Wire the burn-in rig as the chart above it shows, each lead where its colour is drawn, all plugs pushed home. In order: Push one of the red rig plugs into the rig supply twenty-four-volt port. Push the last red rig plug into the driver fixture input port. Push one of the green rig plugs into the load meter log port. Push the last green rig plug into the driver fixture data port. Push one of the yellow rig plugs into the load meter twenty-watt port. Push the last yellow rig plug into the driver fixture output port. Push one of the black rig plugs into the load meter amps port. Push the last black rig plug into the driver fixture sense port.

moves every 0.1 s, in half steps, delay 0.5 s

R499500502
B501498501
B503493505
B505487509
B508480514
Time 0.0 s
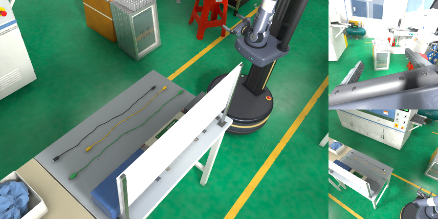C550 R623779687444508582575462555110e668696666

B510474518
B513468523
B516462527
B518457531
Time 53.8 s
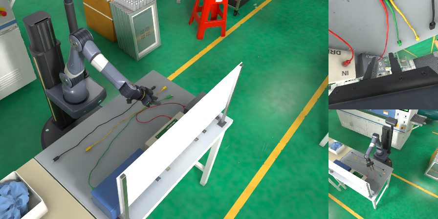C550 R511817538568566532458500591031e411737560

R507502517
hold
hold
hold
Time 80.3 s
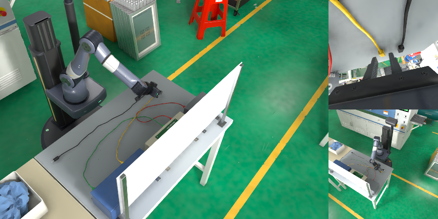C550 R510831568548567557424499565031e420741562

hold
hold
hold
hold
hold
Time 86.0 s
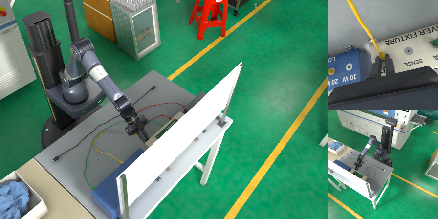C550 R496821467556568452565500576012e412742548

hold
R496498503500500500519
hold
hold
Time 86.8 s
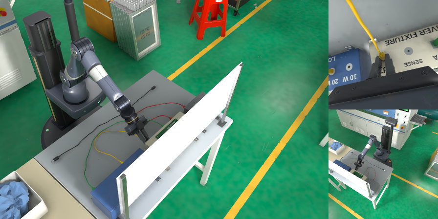C550 R496821467556567452565500576016e411741548

hold
R493478505500502500500
R481458510500506500500
R454456505500520500500
R428466497500532500500
R414476490500538500500
R408484484499540502500
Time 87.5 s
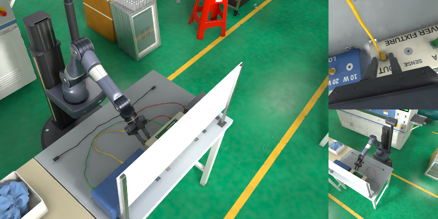C550 R496820467556567452565500576031e410741549

R407492483499540502500
R405494482500540500500
R408496481500540500500
R408498481500540500500
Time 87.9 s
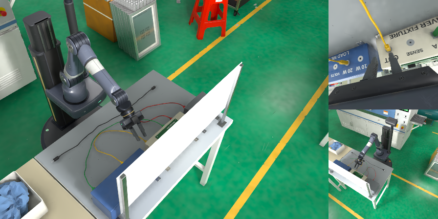C550 R485812468548567443577499564031e403736556

R408500481499540502500
R408500481499540502500
R408502481500540500500
R409504482500538500500
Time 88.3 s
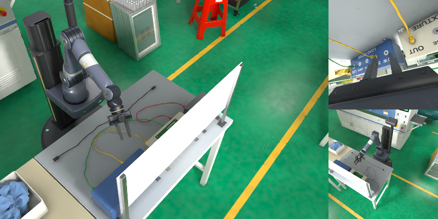C550 R465810464529567432592499538031e397733560

R409506482500538500500
R411508483500538500500
R410510485500540500500
R408512484499540502500
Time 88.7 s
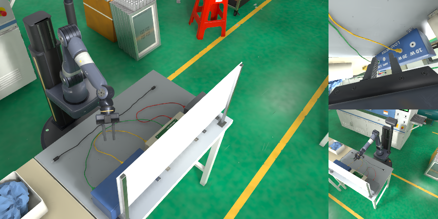C550 R445810460507567426600500510031e394732562

R410516485501538503500
R412518486502538501500
R415520485500540500500
R415524485500538500500
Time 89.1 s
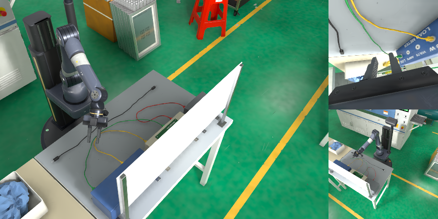C550 R425812456486567427598499481031e392732560

R424522488500532500500
R436520492500528500500
R453516495499518502500
R466514495
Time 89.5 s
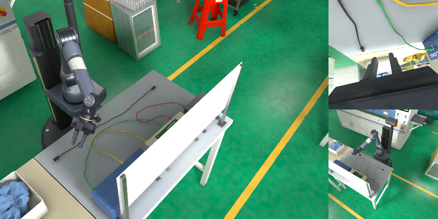C550 R405816453465568435588500453031e392734554

R480508498
hold
hold
hold
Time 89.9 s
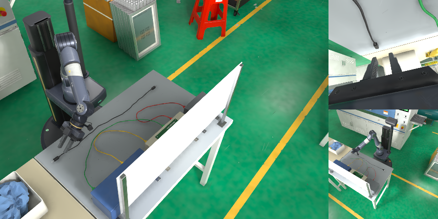C550 R391820451452568444576500435031e392735549

hold
R496508495
R490520490
R485534485501500498500
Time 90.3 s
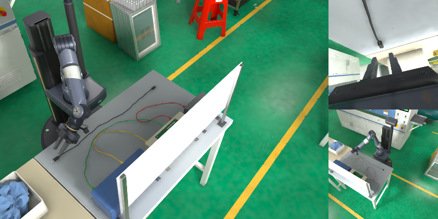C550 R387822450450567445574500433031e391736548

R484542487
R487538491
R494526494
R496516498
R498508499
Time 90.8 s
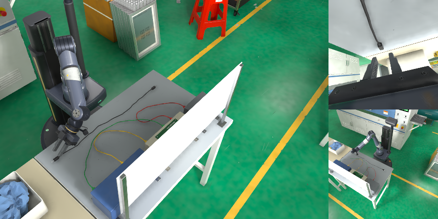C550 R385825449450567445574500433031e392737546

hold
hold
R499498502500500500469
hold
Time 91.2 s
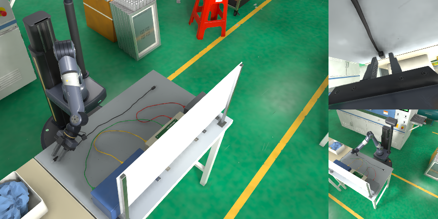C550 R383833446451568445574500433031e392739540

hold
hold
hold
hold
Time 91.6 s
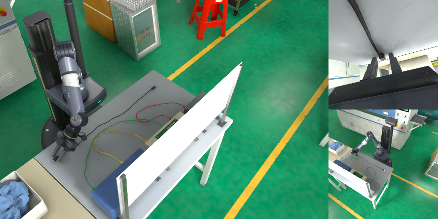C550 R383834446451568445574500433031e392740540

hold
hold
R505484498500498500500
R514466496500492500500
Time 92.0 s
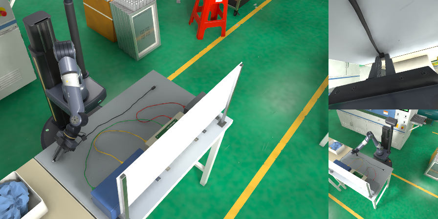C550 R383833446451568445574500433012e392740540

R521454491500480500500
R527448488498468499500
R534450484498462499500
R539456483500462500500
R545462481500462500500
R547466480500462500500
R551472478500462500500
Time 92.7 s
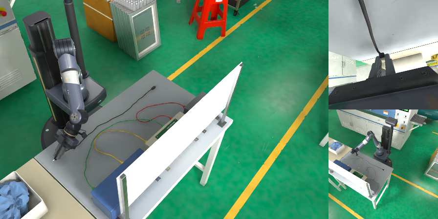C550 R387826445457568440581500441012e390736546

R554480477501462498500
R555486478501460498500
R556490476500460500500
R556492476500462500500
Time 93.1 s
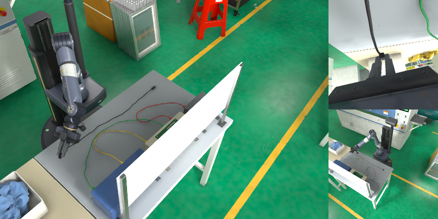C550 R396817441476567430594500467012e388734551

R558496477500460500500
R556500476500460500500
R557502474498460499500
R557504474498460499500
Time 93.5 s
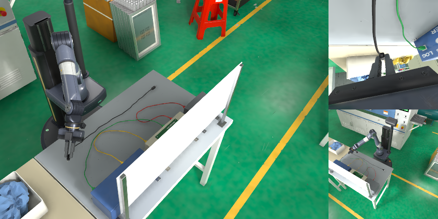C550 R408813436497568426600500495012e388735550

R555506475500460500500
R555510475500462500500
R553512474501462498500
R551516473501460498500
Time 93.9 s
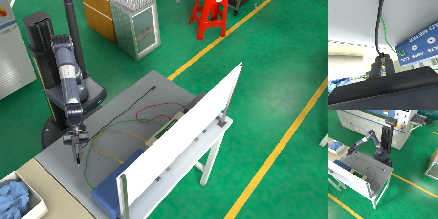C550 R420812430518568428597500524012e389737544

R547518473498462499500
R541518475498466499500
R534516480498472499500
R526516482500482500500
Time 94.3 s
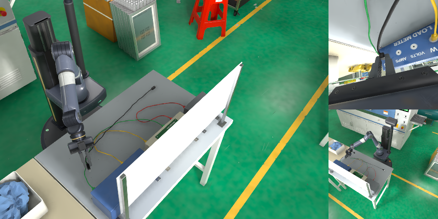C550 R432814424537568436586500551012e391742535

R518514487500492500500
R510508494
hold
hold
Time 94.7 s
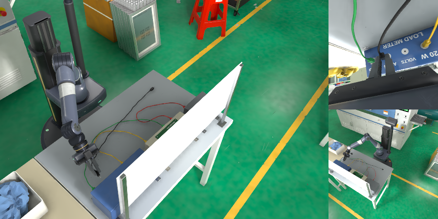C550 R442818418553567448570500572012e393750524

hold
R500498500
R503496499502498501500
R503496499
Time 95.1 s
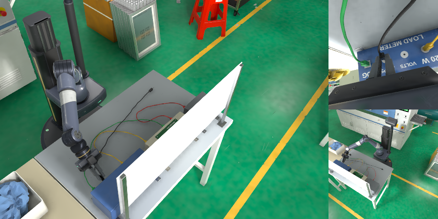C550 R445821415556567452565500576012e394753521

R504498497500500500500
R506498497
R506498497
R505498496
R506498494
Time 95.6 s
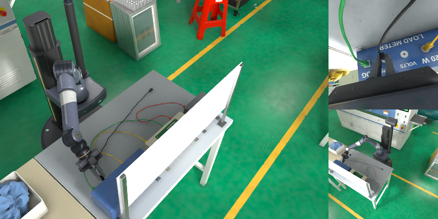C550 R446821415556568453565500576012e394753520

R507498495
R508498493
R511498492
R511498492
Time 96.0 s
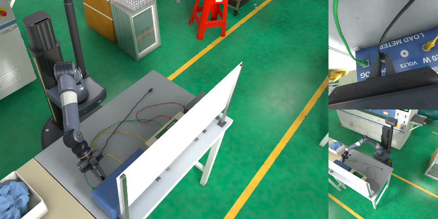C550 R447821414556568452565500576012e395754520

R511498492
R513498489
R513498489
R512498491
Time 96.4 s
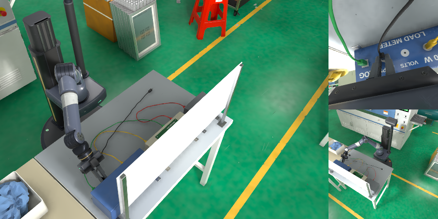C550 R449821412556568453565500576012e396756518

hold
hold
R504498497
R502498501
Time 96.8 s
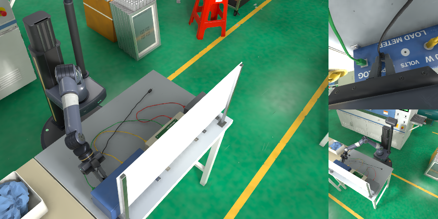C550 R450821411556569453565500576012e396757517

R499498502
R498498504
hold
R498498504
hold
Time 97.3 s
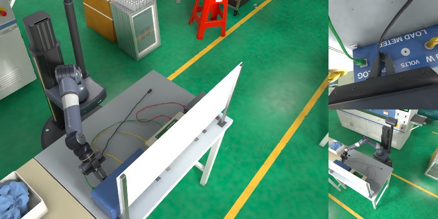C550 R450821411556568453565500576012e396757517

hold
R498498504500500500519
hold
hold
hold
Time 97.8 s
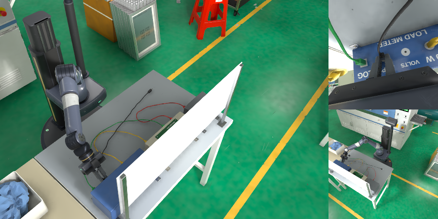C550 R450821411556568452565500576012e396757518

hold
hold
hold
hold
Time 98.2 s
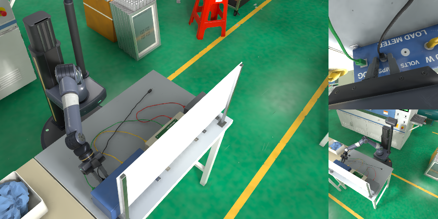C550 R450821412556568452565500576029e396756518

R492478507500498500500
R488458518500496500500
R499454552500484500500
R514466587500472500500
R524474606500466500500
R528484611500464500500
R533492611500464500500
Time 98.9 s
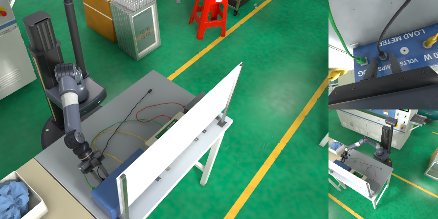C550 R448816413557568453564500577031e395754520

R533494611502464501500
R533496611502464501500
R534498612501464498500
R534498612501464498500
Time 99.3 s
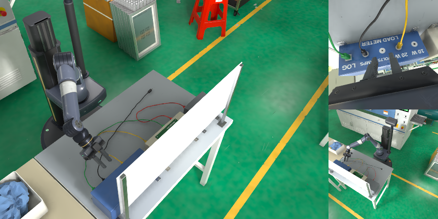C550 R453811434566568467544500590031e393745531

R534498612502464501500
R534500612502464501500
R535502610500464500500
R534502610500464500500
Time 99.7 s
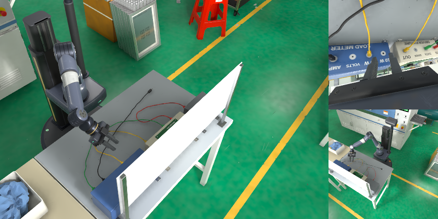C550 R459810455571568483523501597031e393740539

R534502610502464501500
R532504609502464501500
R532506609500464500500
R531508610501466498500
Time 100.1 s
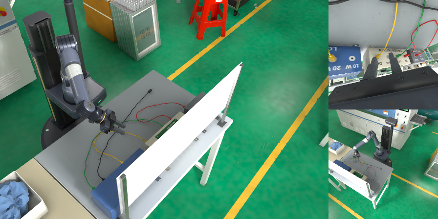C550 R468810482573568505493501600031e393736549

R530508608503466499500
R530510608502466501500
R529512605500466500500
R530516608500464500500
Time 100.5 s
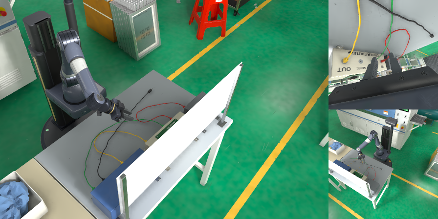C550 R476811506569568524467501594031e395734556

R529516605500466500500
R528520604500466500500
R525520600500466500500
R524520589501472498500
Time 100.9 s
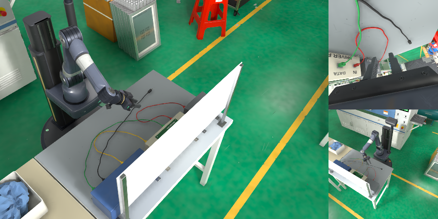C550 R483814530561568541444500583031e398733560

R521518573503480499500
R514514553502488501500
R509508534500496500500
R502504517
